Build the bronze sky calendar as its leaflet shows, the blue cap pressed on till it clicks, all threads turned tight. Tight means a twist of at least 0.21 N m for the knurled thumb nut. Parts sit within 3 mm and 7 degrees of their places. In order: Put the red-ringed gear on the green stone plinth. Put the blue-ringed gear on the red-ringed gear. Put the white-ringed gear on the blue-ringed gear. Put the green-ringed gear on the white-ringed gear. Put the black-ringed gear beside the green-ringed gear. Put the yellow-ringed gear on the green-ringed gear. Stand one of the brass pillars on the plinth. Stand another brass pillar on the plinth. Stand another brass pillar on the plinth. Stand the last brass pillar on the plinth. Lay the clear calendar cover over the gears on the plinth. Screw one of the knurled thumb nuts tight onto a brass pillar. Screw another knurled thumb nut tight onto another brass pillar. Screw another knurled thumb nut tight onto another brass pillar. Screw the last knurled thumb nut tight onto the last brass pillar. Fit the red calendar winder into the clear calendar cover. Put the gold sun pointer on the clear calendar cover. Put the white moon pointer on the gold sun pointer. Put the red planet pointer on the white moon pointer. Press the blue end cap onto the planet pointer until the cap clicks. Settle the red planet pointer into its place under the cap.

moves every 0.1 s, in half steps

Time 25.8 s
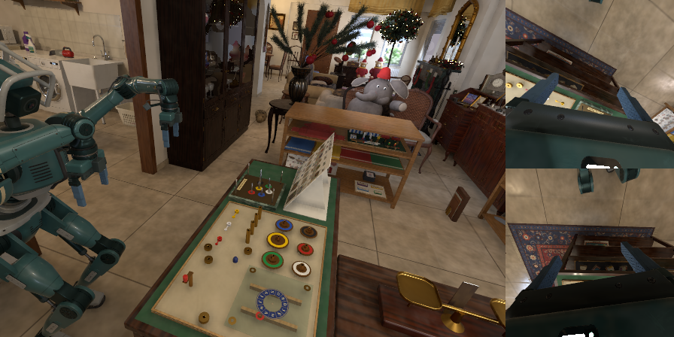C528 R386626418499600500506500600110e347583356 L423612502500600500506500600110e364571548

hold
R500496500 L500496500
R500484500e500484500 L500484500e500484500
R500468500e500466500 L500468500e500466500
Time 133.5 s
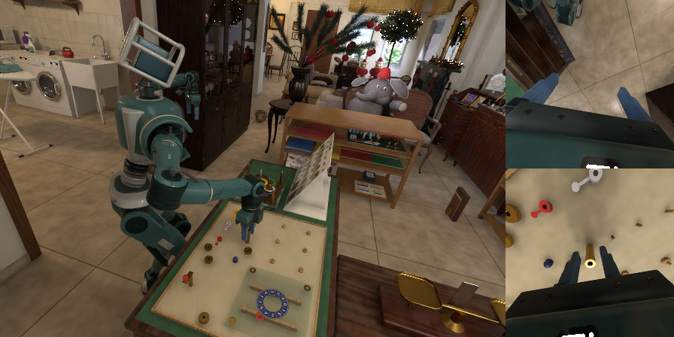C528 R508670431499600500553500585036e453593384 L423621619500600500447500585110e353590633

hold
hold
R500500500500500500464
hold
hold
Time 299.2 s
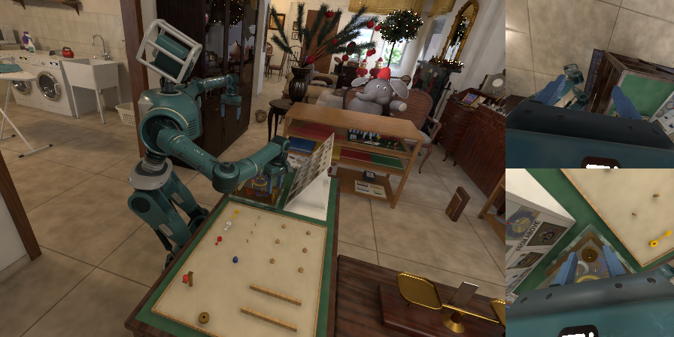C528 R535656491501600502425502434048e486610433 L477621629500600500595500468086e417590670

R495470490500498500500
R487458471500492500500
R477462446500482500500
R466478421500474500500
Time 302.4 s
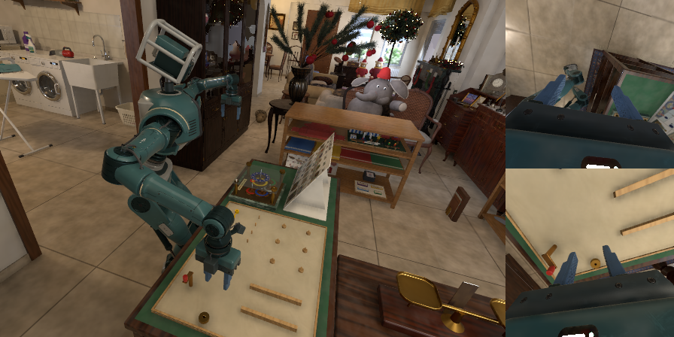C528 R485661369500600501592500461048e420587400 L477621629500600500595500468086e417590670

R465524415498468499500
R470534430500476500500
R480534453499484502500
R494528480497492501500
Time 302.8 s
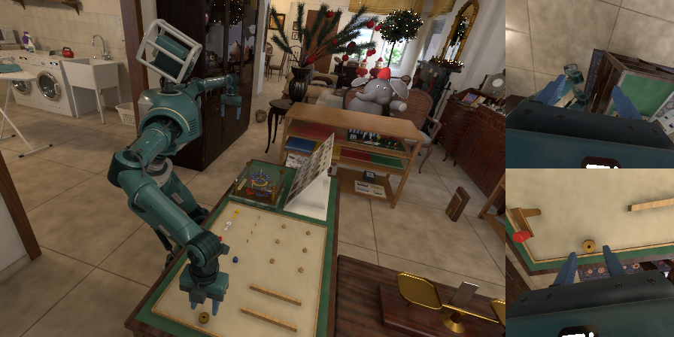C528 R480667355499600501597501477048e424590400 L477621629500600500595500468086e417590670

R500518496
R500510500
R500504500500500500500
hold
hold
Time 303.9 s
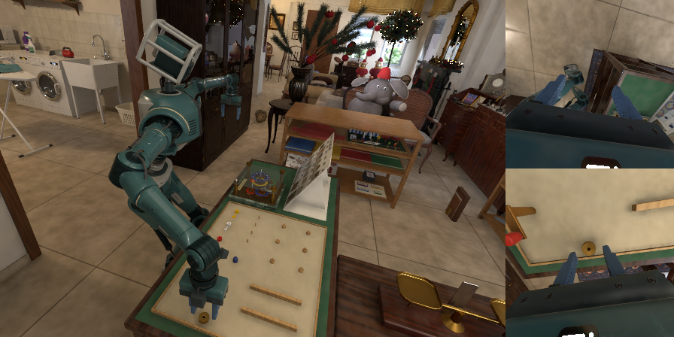C528 R480671355500600500597500477048e425590400 L477621629500600500595500468086e417590670

R498532503
R499528502
R500520500
hold
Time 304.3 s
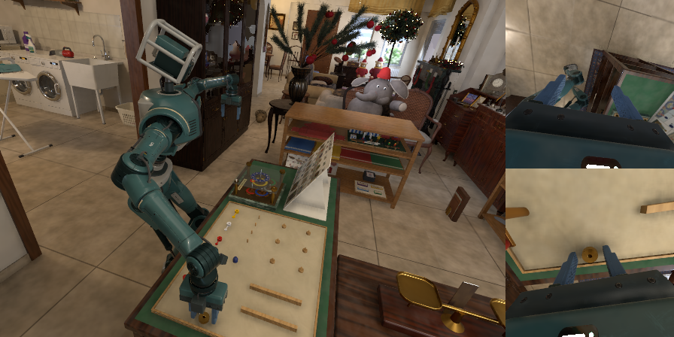C528 R479677356500600500598500478048e427592400 L477621629500600500595500468086e417590670

R500502500
hold
hold
R500500500501500498460
R500500500501500498460
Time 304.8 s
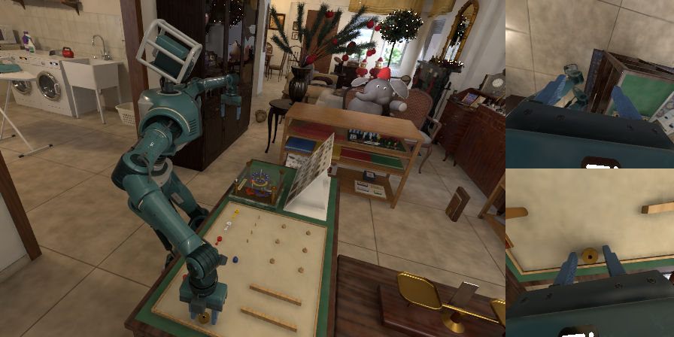C528 R479677356500600500598500478048e427592400 L477621629500600500595500468086e417590670

R500500500500500500460
R500500500500500500463
hold
hold
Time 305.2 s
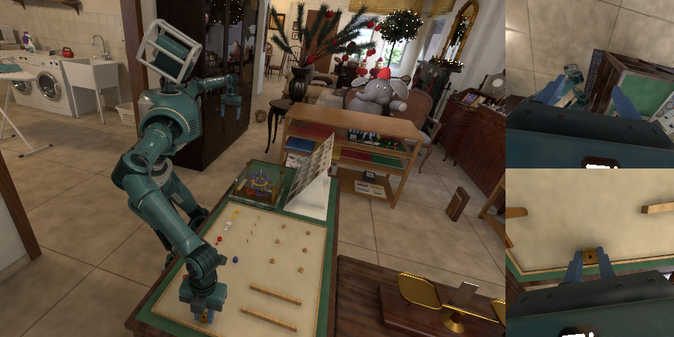C528 R479677356500600500598500478027e427592400 L477621629500600500595500468086e417590670

R500494500
R500482500
R502466513500494500500
R502452534499484502500
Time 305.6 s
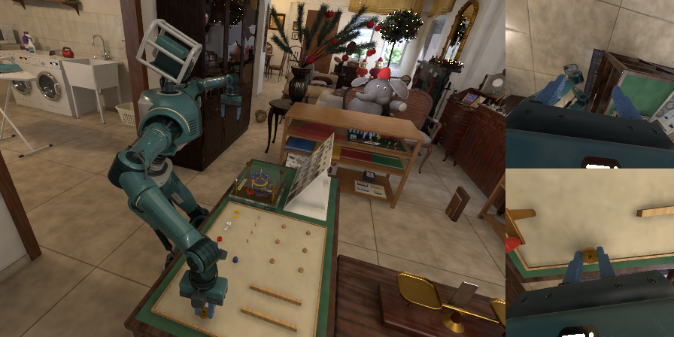C528 R480672358500600500598500481027e424590400 L477621629500600500595500468086e417590670

R505450564499472502500e456476503
R510458595500460500500e452476506
R513468613500448500500e459482506
R511476619502440501500
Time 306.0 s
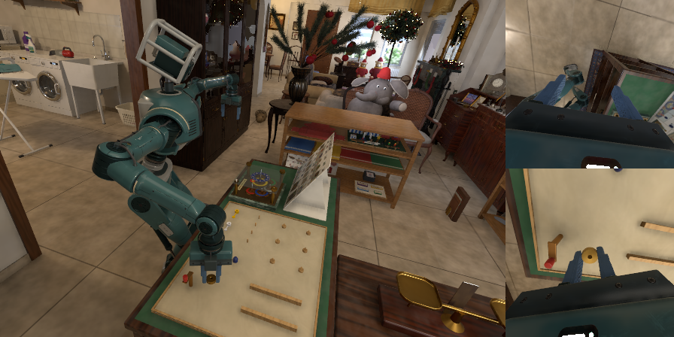C528 R482663379500600499599500515027e414585401 L477621629500600500595500468086e418590670

R511482619502434501500
R512482622502428501500
R512482622502424501500
R510484621502422501500
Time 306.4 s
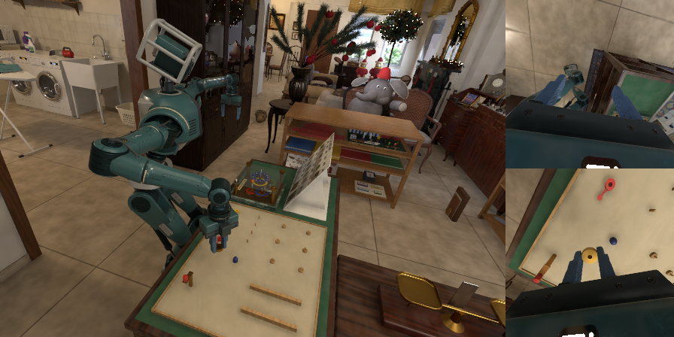C528 R484659406500600500576500565027e412583402 L477621629500600500595500468086e417590670

R511484624500418500500e521512496
R514482623500416500500e532520494
R512482622502416501500e545528492
R512482622502416501500
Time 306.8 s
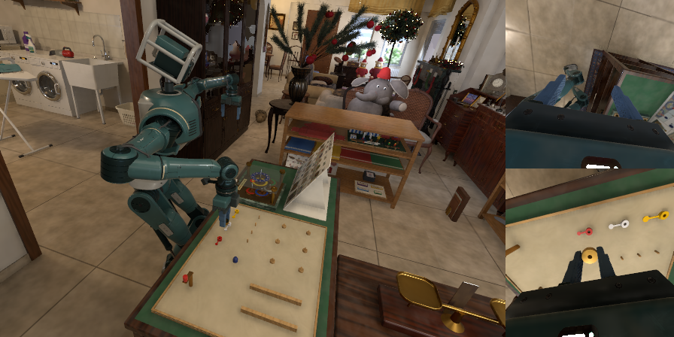C528 R486656430500600500530500595027e418587401 L477621629500600500595500468086e418590670

R513482620500418500500
R513484620499418502500
R511484619499422502500
R512482622502424501500
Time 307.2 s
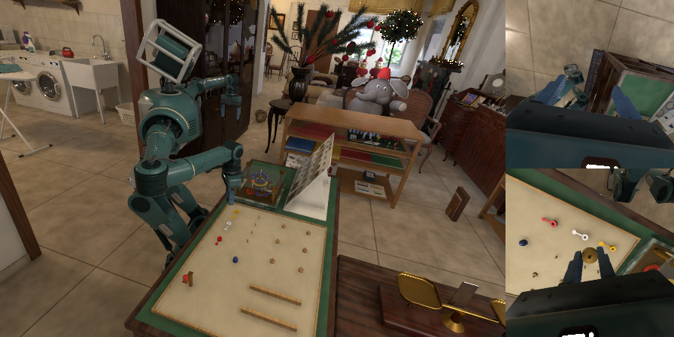C528 R489651460499600499461500592027e439596401 L477621629500600500595500468086e417590670

R513482620502426501500
R513482618500432500500
R511484619500438500500e630530575
R512484622500442500500
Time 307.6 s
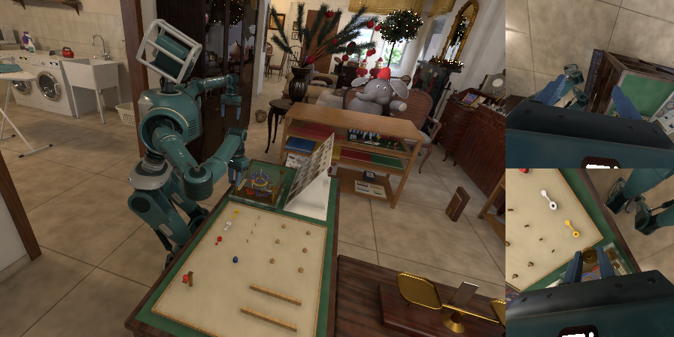C528 R492647487499600499421500561027e467605414 L477621629500600500595500468086e417590670

R512494611500452500500e604508587
R509508592502464501500e576494575
R507516565503478499500
R503518530503490499500
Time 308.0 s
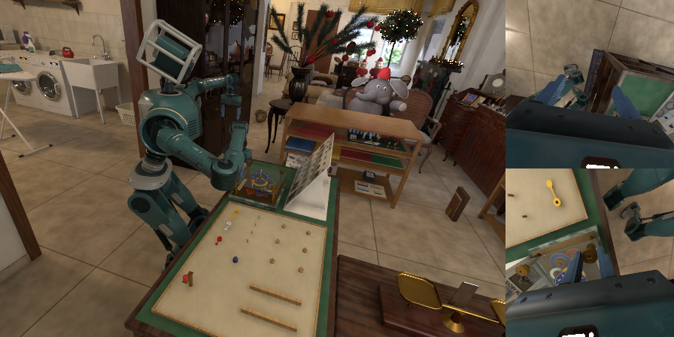C528 R493649504499600499408500540027e485606431 L477621629500600500595500468086e418590670

R500516507
R501512498
R501506498500500500500
R500502500
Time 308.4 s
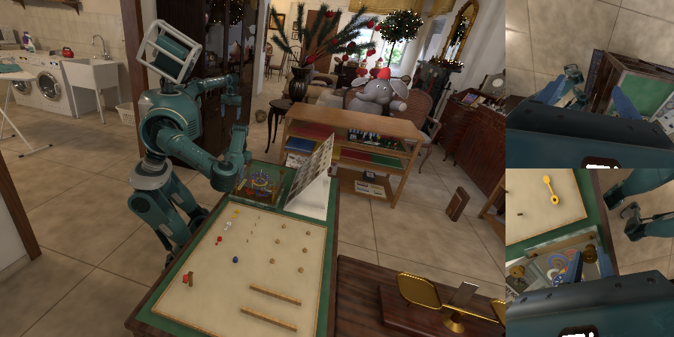C528 R494651504499600499408500539027e485607431 L477621629500600500595500468086e418590670

hold
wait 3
R500504500
R499508502502498501500
R499510502
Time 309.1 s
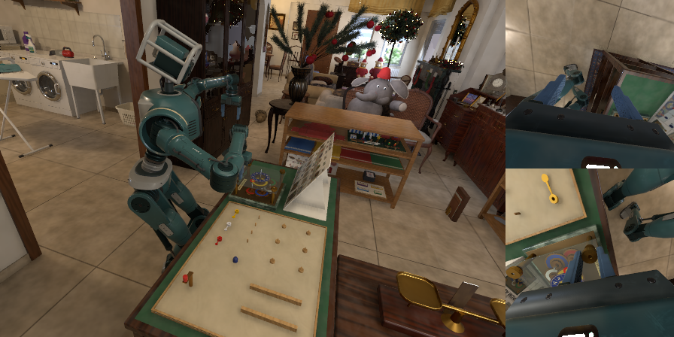C528 R493653505499600500408499539027e485608431 L477621629500600500595500468086e418590670

R502510501
R502508501
R500508500
R500510500
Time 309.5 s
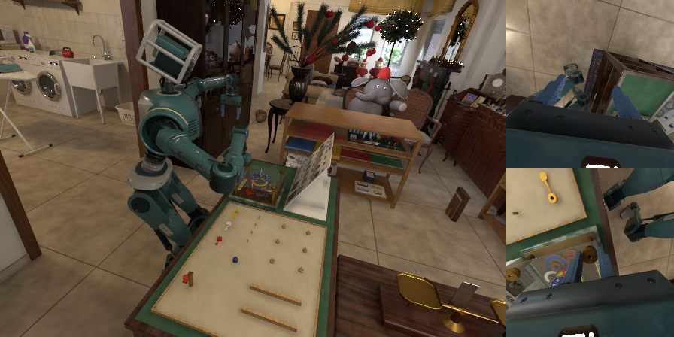C528 R494655505499600500408499539027e484609431 L477621629500600500595500468086e418590670

R500512500
R500508500
hold
hold
R500502500500504500500
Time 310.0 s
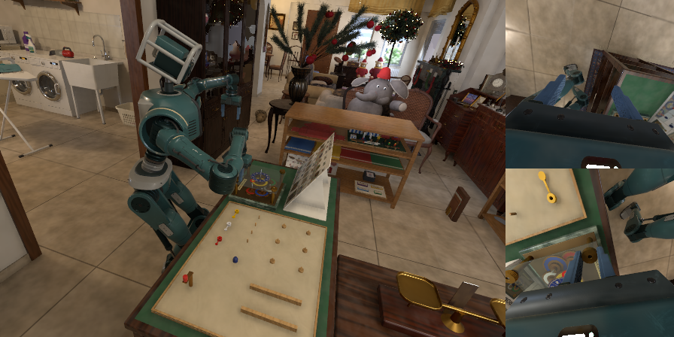C528 R494656504499600500408499539027e484609431 L477621629500600500595500468086e418590670

R500502500500536500500
R500502500500572500500
R500502500500590500500
R500502500499592502500
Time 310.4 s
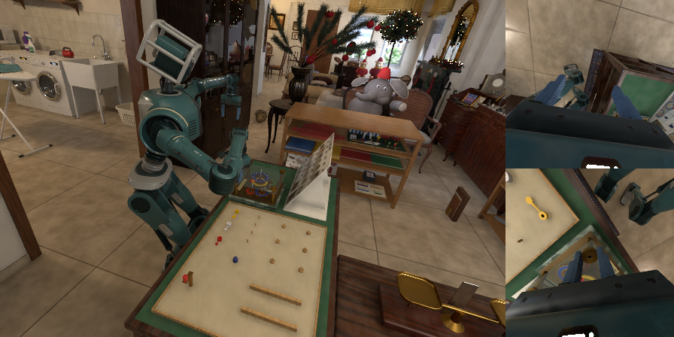C528 R493656505499600500434499575027e484610431 L477621629500600500595500468086e418590670

R500502500499594502500
R500502500499594502500
R500504500499594502500
R501502498499594502500
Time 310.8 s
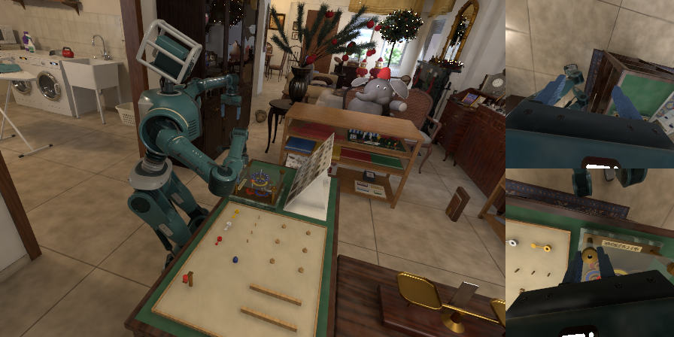C528 R493656505498600500498500600027e484612431 L477621629500600500595500468086e418590670

R501502498499594502500
R501502498497594501500
R501502498497594501500
R501502498497594501500
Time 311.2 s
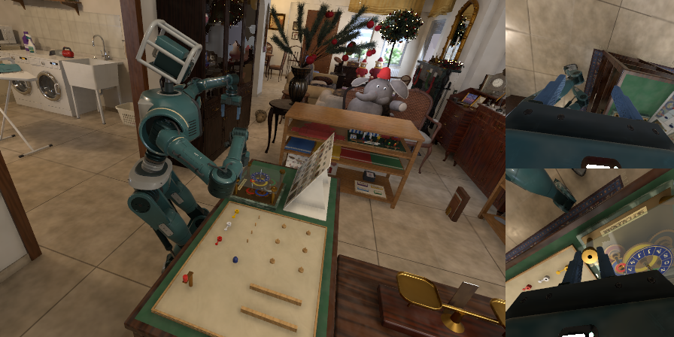C528 R493656505498600500564501577027e483614432 L477621629500600500595500468086e418590670

R499502497499592502500
R499504497499592502500
R499502497498594503500
R499502497498594503500
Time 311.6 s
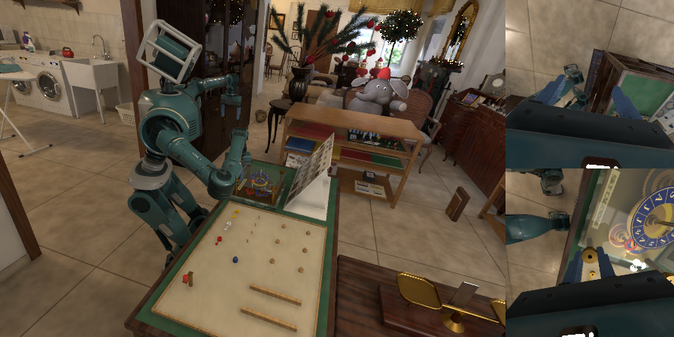C528 R494656505499600501599501517027e483616432 L477621629500600500595500468086e418590670

R499504497498594503500
R499504497498594503500
R499502497498594503500
R498502496499592502500
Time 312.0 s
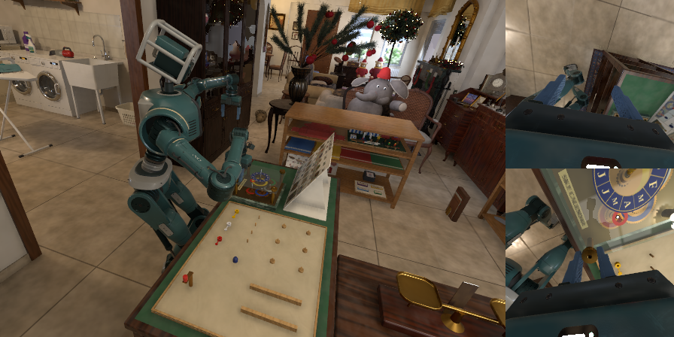C528 R494656505499600500585501448027e483618433 L477621629500600500595500468086e418590670

R498504496499592502500
R498504496499594502500
R498502496498594503500
R498502496498594503500
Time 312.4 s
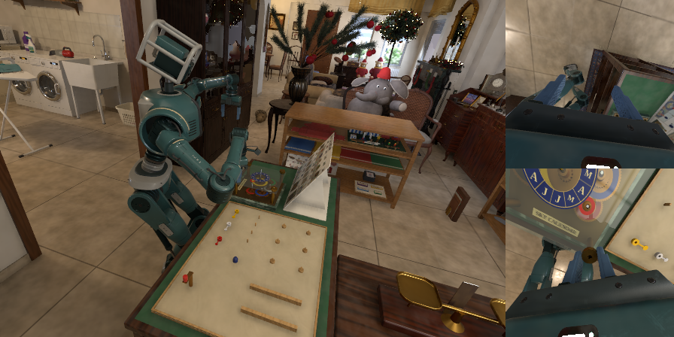C528 R494656505499600500531501405027e482621433 L477622629500600500595500468086e418590670

R497504498499592502500
R497502498499592502500
R498502499499592502500
R498504499499594502500
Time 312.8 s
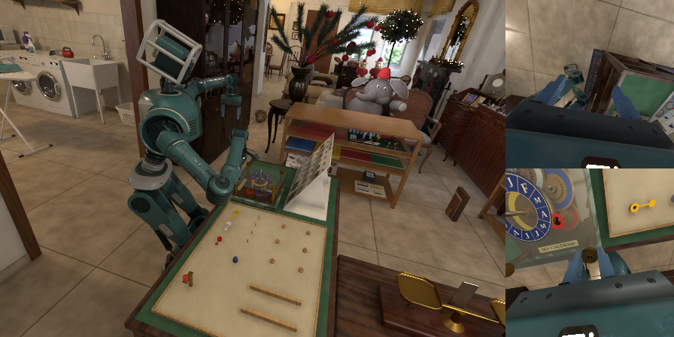C528 R494656505499600500462500408027e481623434 L477621629500600500595500468086e418590670

R498502499499594502500
R498502499499592502500
R498504499499592502500
R498502499500592504500
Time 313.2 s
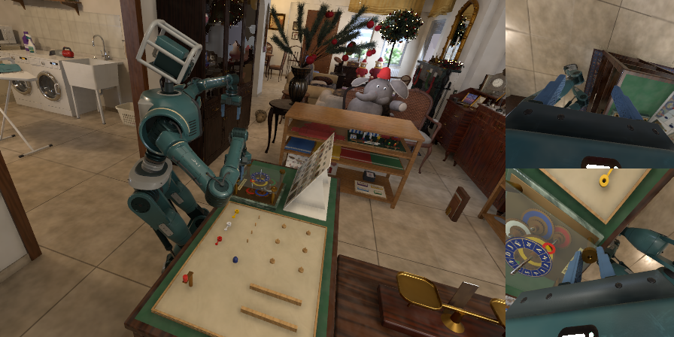C528 R494656505500600500411500455027e481626435 L477621629500600500595500468086e418590670

R498502499500566504500
R498502499499526502500
hold
hold
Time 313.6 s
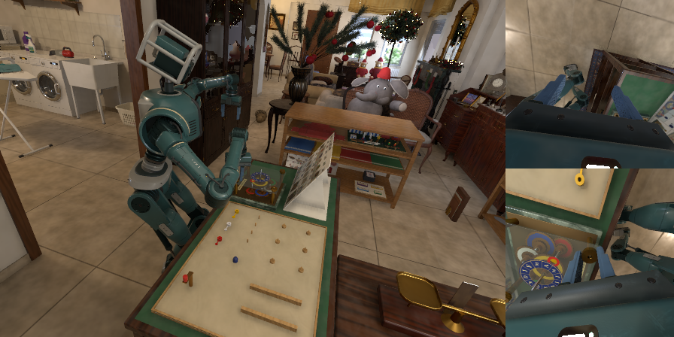C528 R494656505499600500401499483027e480628436 L477621629500600500595500468086e418590670

R500502500499500502510
R500502500499500502509
R500502500
hold
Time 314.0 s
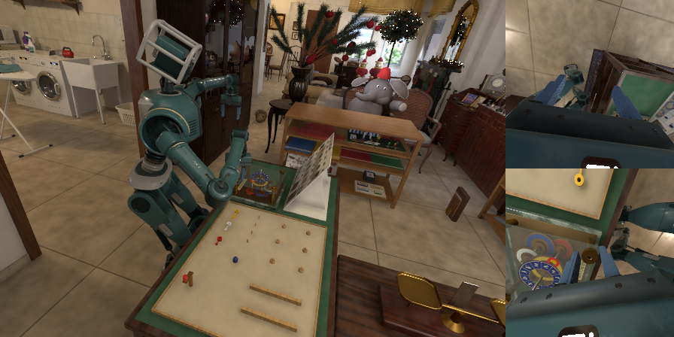C528 R494656505498600500401498483036e480628436 L477621629500600500595500468086e418590670

R500500500500484500500e502482492
R499498502501442498500e514438478
R500498500501406498500e519410472
R500500500500392500500e514430481
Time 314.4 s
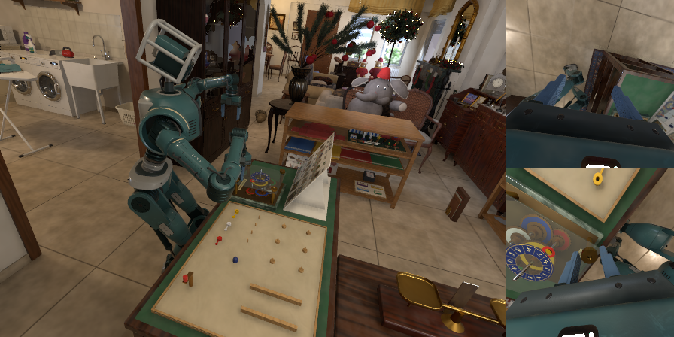C528 R493656505499600500416499446036e483617432 L477622629500600500595500468086e417590670

R500500500500390500500
R500500500500390500500
R500500500501390498500
R500500500501388498500
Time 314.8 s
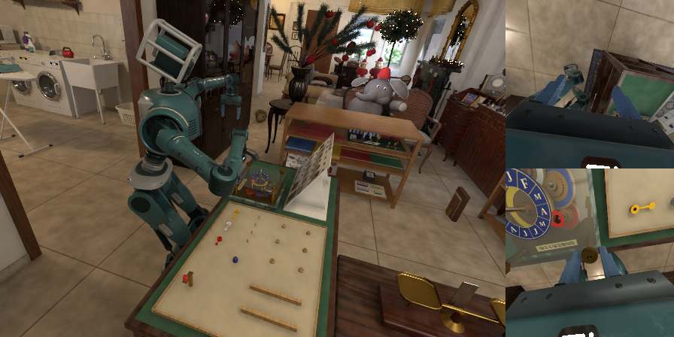C528 R494656505499600500484499401036e484612431 L477621629500600500595500468086e417590670

R500500500501388498500
R501500498500390500500
R501500498500390500500
R500500500501388498500e500486496
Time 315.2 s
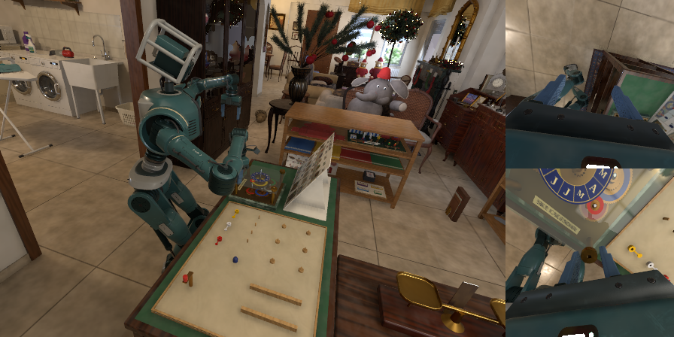C528 R494656504499600500563500423036e484610431 L477621629500600500595500468086e417590670

R499500502501388498500
R500498500500390500500
R500500500500390500500
R500500500501390498500
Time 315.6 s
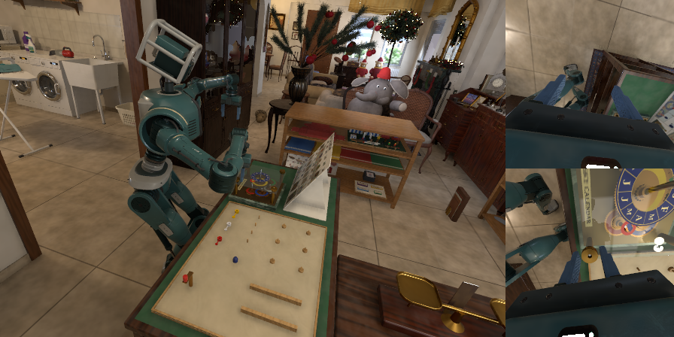C528 R494656504499600500600501496036e484608430 L477621629500600500595500468086e417590670

R500500500501388498500
R500500500501388498500
R500500500501388498500e502486501
R500500500498390499500
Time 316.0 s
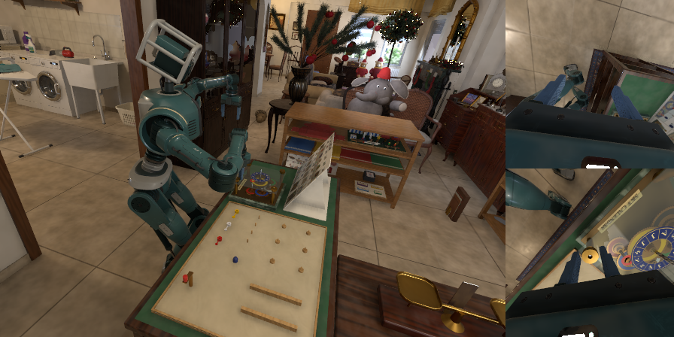C528 R494656505499600501576500565036e484606430 L477621629500600500595500468086e418590670

R500500500498390499500
R500500500500390500500
R500500500500390500500
R500500500501390498500
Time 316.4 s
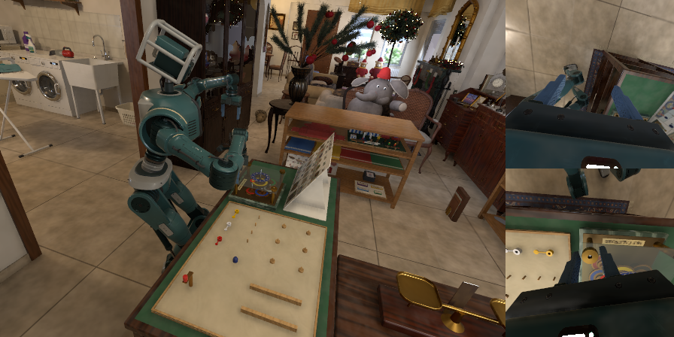C528 R494656504499600500492499600036e484605430 L477621629500600500595500468086e418590670

R500500500501388498500
R500500500500390500500
R500500500500404500500e502490501
R500500500500444500500
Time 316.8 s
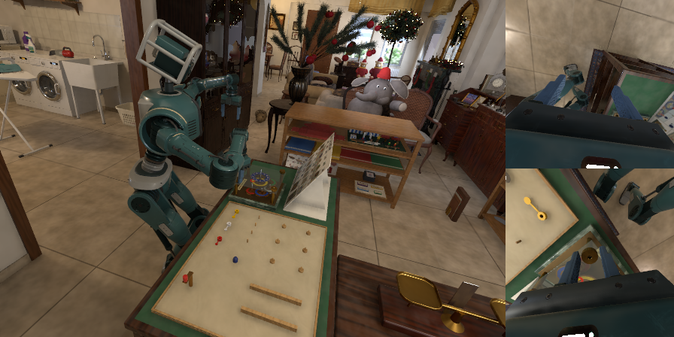C528 R494656505498600501422498563036e484604430 L477621629500600500595500468086e417590670

hold
hold
R500500500500500500464
hold
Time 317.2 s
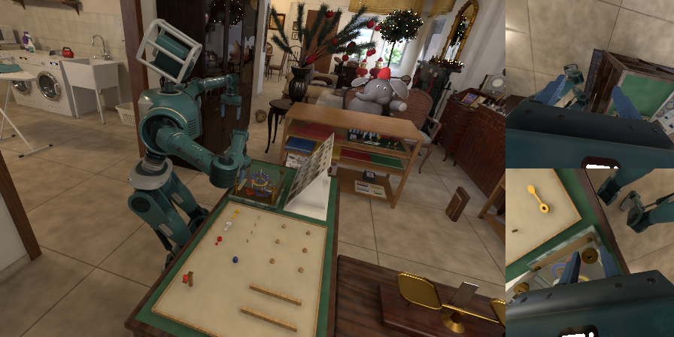C528 R494656504498600500418498557036e485603430 L477622629500600500595500468086e417590670

hold
hold
R500500500500502500500
R500500500500534500500
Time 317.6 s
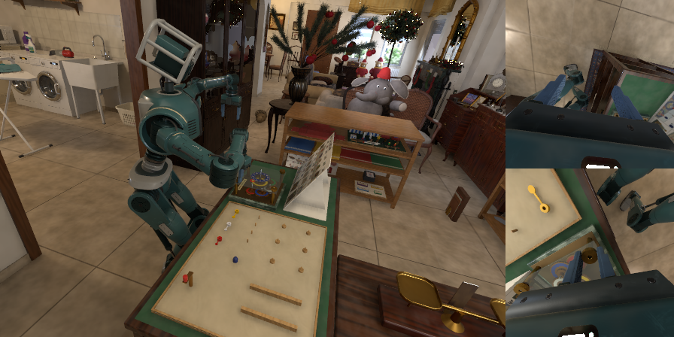C528 R494656504498600500418498557027e485603430 L477621629500600500595500468086e417590670

R500500500500580500500
R500500500499604502500
R500500500499608502500
R500500500499612502500
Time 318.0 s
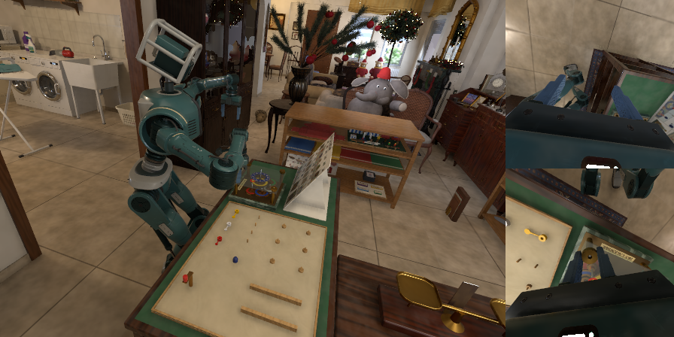C528 R494656505499600501475499597027e484605430 L477621629500600500595500468086e417590670

R500500500499610502500e502498501
R500500500499610502500
R500500500499610502500
R500500500498612503500
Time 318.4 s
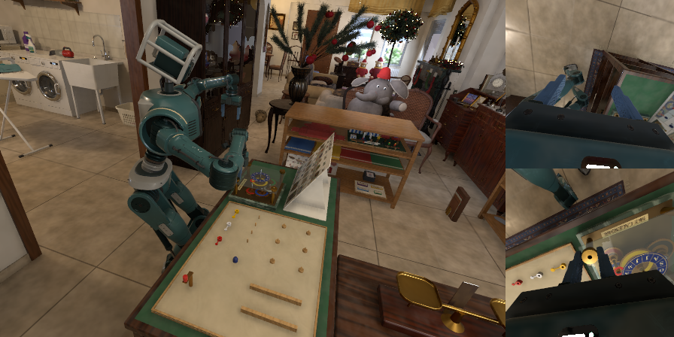C528 R494656505499600501556500583027e484606430 L477621629500600500595500468086e418590670

R498500499498612503500
R498500499499612502500
R499500497499610502500
R499500497498610503500
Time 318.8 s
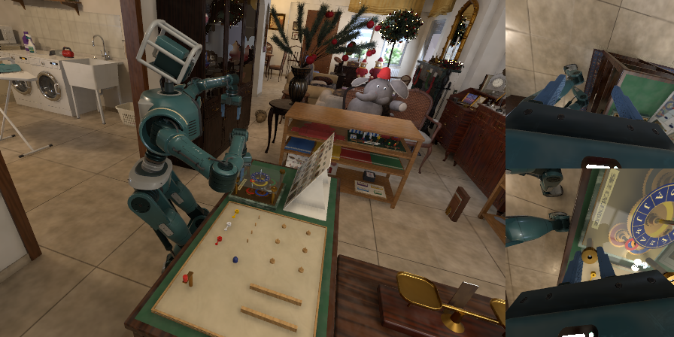C528 R494656505499600501599501513027e484608430 L477621629500600500595500468086e418590670

R498500499498612503500
R498500499498610503500
R498500499498610503500e500502500
R498500499500610504500
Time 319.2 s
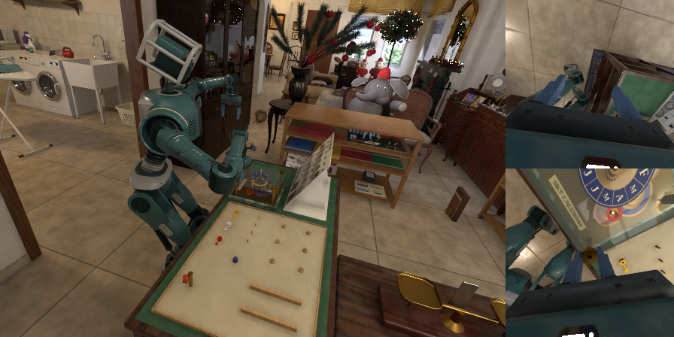C528 R494656505499600501575501434027e484609430 L477621629500600500595500468086e418590670

R498500499500610504500
R498498499500612504500
R498498499499610502500
R498498499499612502500
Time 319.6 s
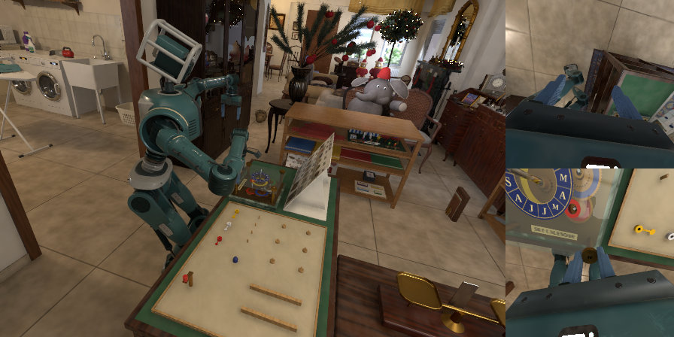C528 R494656505499600501501501400027e483611430 L477622629500600500595500468086e417590670

R498498499499612502500e500502500
R498498499499610502500
R498498499499610502500
R498498499499610502500
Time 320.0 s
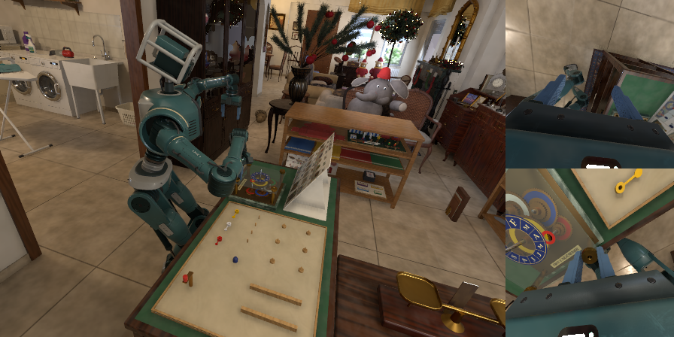C528 R494656505499600501426500433027e483612431 L477621629500600500595500468086e418590670

R498498499499610502500
R498498499501578503500
R498498499501532503500
hold
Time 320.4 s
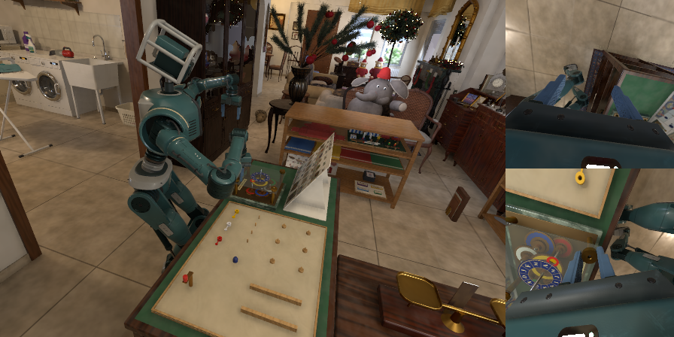C528 R494656505499600501402499482027e483614431 L477621629500600500595500468086e418590670

R500498500499500502500
hold
R500498500499500502510
hold
hold
